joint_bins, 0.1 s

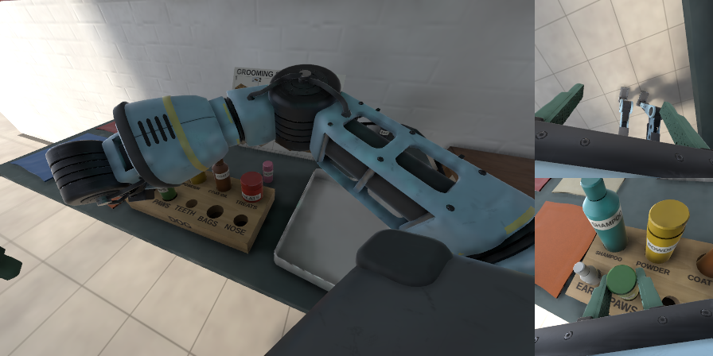R joints 138 5 -105 84 -119 90 -73, 642 -28 100, 64 -31 -70, -44 -90 0, 34. L joints 152 46 -97 109 -68 96 -117, 472 214 180, 0 0 -100, 0 -100 0, 110. Torso joints 295. Base. Head -35 41. Camera 216 -49 403, 61 -44 -66, -58 -81 0

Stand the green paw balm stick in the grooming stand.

128 128 128 128 128 128 128 71 128 128 128 128 128 128 128 255 128 128 128 128 128 128
